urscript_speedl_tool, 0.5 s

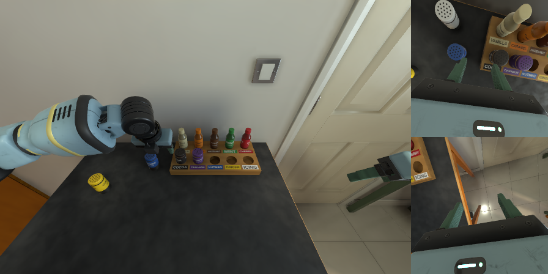R 427 313 193, -1 94 34, 100 1 0, 79. L -159 376 343, 0 94 34, 100 1 0, 56. Base. Head 0 42. Camera 1353, 0 67 74, 100 0 0

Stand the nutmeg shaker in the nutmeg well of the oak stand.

speedl(in_tool([0.000, 0.000, 0.000, 0.00, 0.00, 0.00]), a=5) # right
rq_move(72) # right
speedl(in_tool([-0.010, -0.111, 0.025, 0.00, 0.00, 0.00]), a=5) # left
rq_move(124) # left
set_base([0.000, 0.000, 0.000])
set_head([0.00, 0.00])
